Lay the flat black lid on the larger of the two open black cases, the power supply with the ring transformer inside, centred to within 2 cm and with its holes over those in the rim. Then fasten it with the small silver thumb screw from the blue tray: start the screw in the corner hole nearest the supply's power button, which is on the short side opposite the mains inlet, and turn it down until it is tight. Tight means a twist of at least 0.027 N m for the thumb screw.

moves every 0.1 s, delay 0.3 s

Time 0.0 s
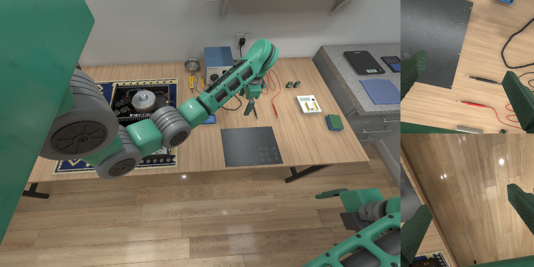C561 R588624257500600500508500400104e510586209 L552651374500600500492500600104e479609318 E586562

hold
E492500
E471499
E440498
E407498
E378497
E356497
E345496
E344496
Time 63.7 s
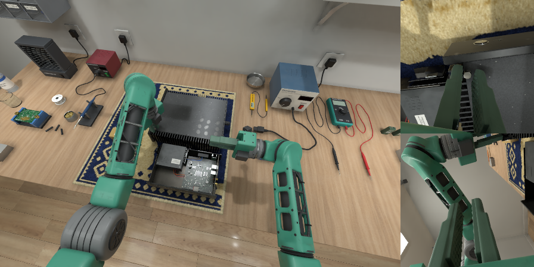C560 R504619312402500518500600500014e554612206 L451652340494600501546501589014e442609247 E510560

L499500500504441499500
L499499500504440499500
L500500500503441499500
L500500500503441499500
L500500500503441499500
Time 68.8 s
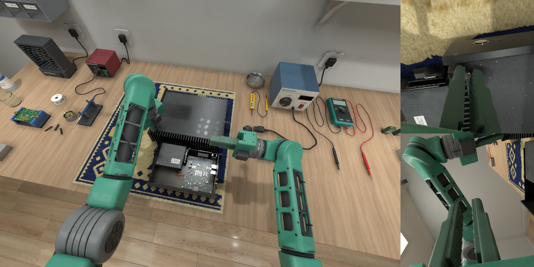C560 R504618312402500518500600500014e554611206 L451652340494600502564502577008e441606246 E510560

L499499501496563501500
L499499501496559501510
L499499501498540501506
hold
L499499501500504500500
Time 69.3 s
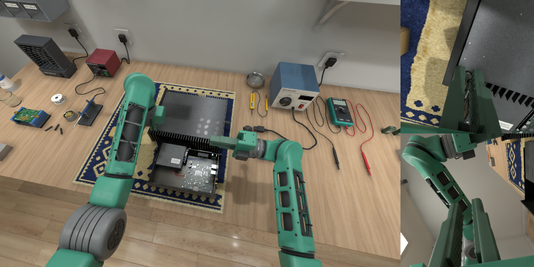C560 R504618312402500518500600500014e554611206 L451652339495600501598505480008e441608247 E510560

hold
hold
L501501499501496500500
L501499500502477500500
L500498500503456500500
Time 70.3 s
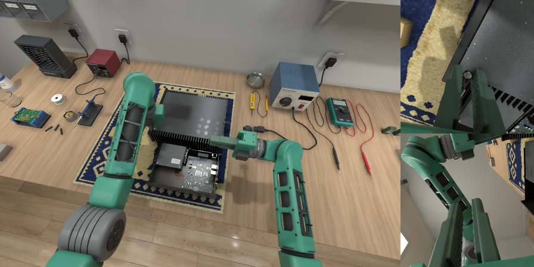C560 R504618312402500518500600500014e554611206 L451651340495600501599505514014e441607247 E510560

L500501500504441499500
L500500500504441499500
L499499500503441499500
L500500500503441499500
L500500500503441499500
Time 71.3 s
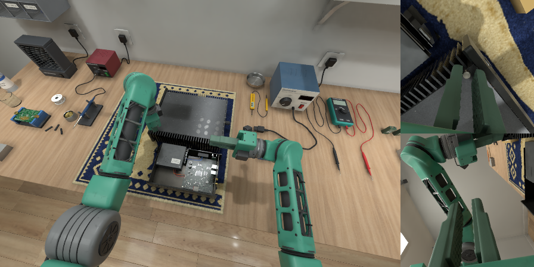C560 R504618312402500518500600500014e554611206 L451651340493600502445495583014e442600246 E510560

L500500500504441499500
L500500500504441499500
L500500499503441499500
L500500500503440499500
L500500500504441500500
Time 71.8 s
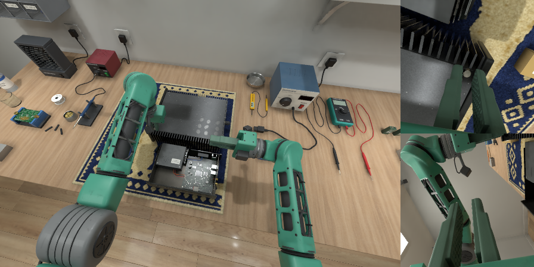C560 R504618312402500518500600500014e554611206 L451651340493600501400494497014e442596246 E510560

L500500500504441500500
L500500500503441499500
L500500500503440499500
L500500500503444499500
L501499500503463500500
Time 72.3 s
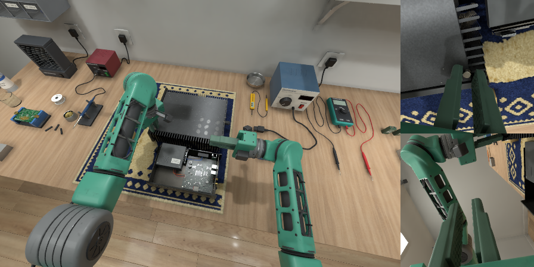C560 R504618312402500518500600500014e554611206 L451651339494600501450497414014e442591245 E510560

L500499500501484500500
L500500500
L500500500500500500500
hold
hold
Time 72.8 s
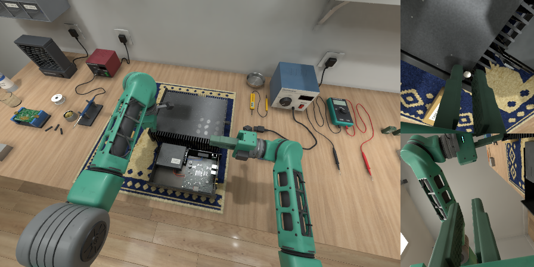C560 R504618312402500518500600500014e554611206 L451651339494600500511501401014e441587246 E510560

L500502500
Re500499500 L500503501500500500486e500505500
hold
L500501500
hold
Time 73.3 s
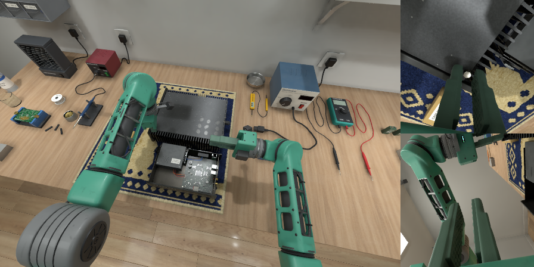C560 R504618312402500518500600500014e554611206 L451652339494600500511501401014e441587245 E510560

hold
hold
hold
hold
L499500500500504500500
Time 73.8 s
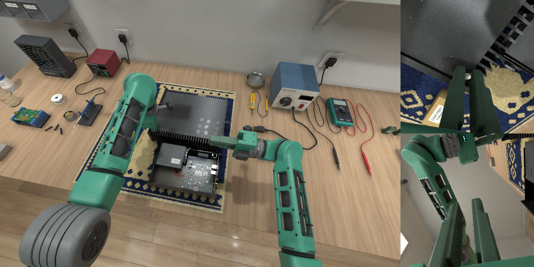C560 R499620313402500520500600500014e548613207 L447654341494600500510501400008e436590248 E510560

L499500500499524500500
L499500500497547500500
L499500500496560501500
L499500500496563501500
L499500500497564501500
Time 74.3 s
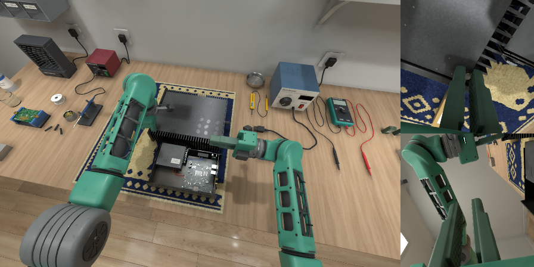C560 R499620313402500520500600500014e548613207 L447654342494600501490500401008e436591247 E510560

L499500500496564501500
L499500500496564501500
L499500500496563502500
L499500500496564502500
L499500500496564502500
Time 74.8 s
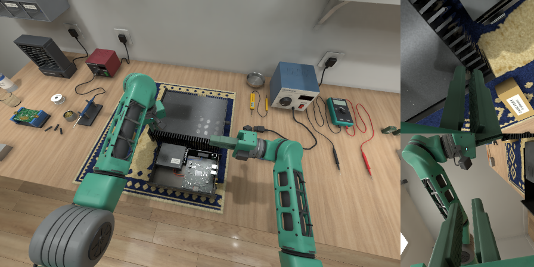C560 R499620313402500520500600500014e548613207 L447654342494600501408495462008e436595247 E510560

L499500500496564501500
L499500500496563501500
L499500500496563501500
L499500500496563501500
L499500500497564501500
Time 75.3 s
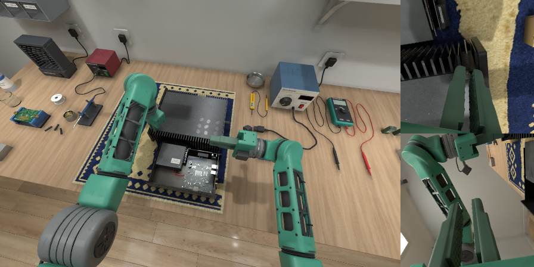C560 R499620313402500520500600500014e548613207 L447654342494600501424494564008e436599248 E510560

L499500500497564501500
L499500500496564501500
L499500500496564501500
L499500500496564501500
L499500500496564501500
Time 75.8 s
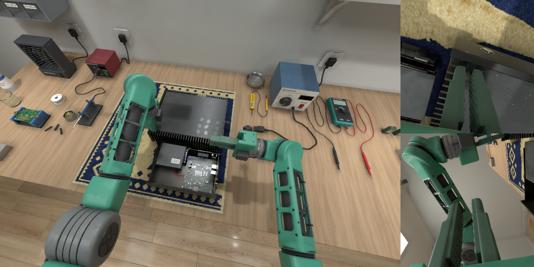C560 R499620313402500520500600500014e548613207 L447654342494600502521499598008e436603247 E510560

L499500500496564501500
L499500500496564501500
L499500500496564501500
L499500500497559501510
L499500500498540501506
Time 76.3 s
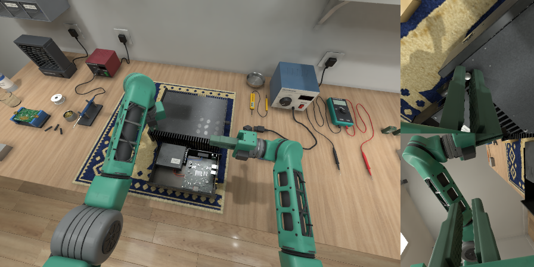C560 R499620313402500520500600500014e548613207 L447654341495600501596505526008e436605248 E510560

hold
hold
hold
hold
L500500500500496500500
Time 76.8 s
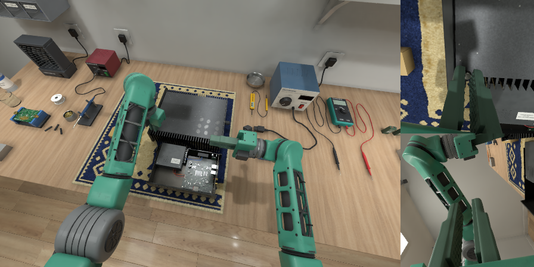C560 R499620313402500520500600500014e548613207 L446654341495600501591505460011e436608249 E510560

L501499500501478499500
L501497500503457499500
L500497500504444499500
L500499500503441500500
L500500501503440499500
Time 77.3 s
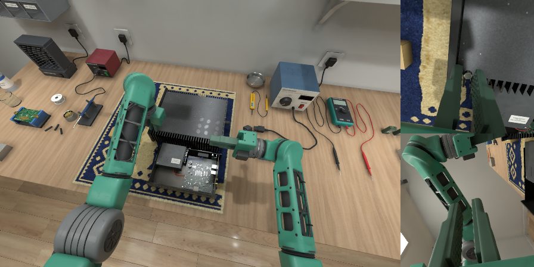C560 R499620313402500520500600500014e548613207 L447654342495600501597505478014e436607249 E510560

L500500501503440499500
L500500500504441500500
L500500500504441500500
L501500500504441499500
L500499500503440499500
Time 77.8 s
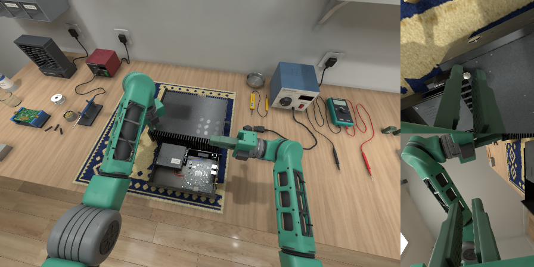C560 R499620313402500520500600500014e548613207 L446653342495600501571503570014e436604248 E510560

L499500500503440499500
L500500500503441500500
L500500500504441500500
L500500500504441499500
L500500500504440499500
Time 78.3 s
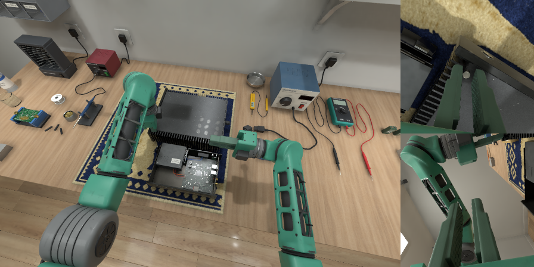C560 R499620313402500520500600500014e548613207 L446653342494600502478497597014e436599248 E510560

L499500499503441499500
L500499500503441499500
L500500500504441499500
L500500500504441500500
L500500500503441500500
